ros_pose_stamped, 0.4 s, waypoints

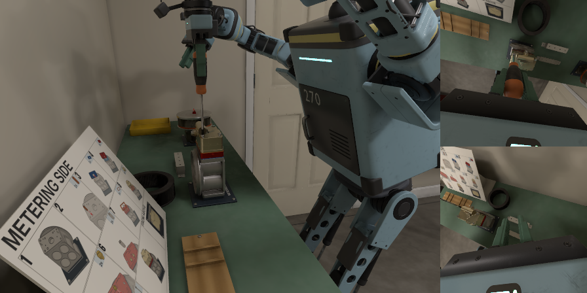R 466 -282 1212, 54 35 -77, 54 -84 0, 20. L 458 28 1215, 0 -2 -100, 1 -100 2, 29. Base. Camera 556 735 1276, -19 -92 -35, -98 21 -3
right_pose: {position: {x: 0.4661, y: -0.2820, z: 1.2122}, orientation: {x: -0.902, y: -0.263, z: -0.329, w: 0.097}}
right_gripper: {position: 0.0195}
left_pose: {position: {x: 0.4582, y: 0.0277, z: 1.2150}, orientation: {x: 1.000, y: 0.005, z: 0.000, w: 0.012}}
left_gripper: {position: 0.0289}
base: {forward: 0.0000, left: 0.0000, turn_left: 0.000}

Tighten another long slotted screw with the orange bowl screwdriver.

right_pose: {position: {x: 0.4662, y: -0.2817, z: 1.2125}, orientation: {x: -0.902, y: -0.263, z: -0.329, w: 0.097}}
left_pose: {position: {x: 0.4587, y: 0.0249, z: 1.2119}, orientation: {x: 1.000, y: -0.024, z: 0.002, w: 0.001}}
left_gripper: {position: 0.0111}
base: {forward: 0.0001, left: 0.0001, turn_left: 0.000}
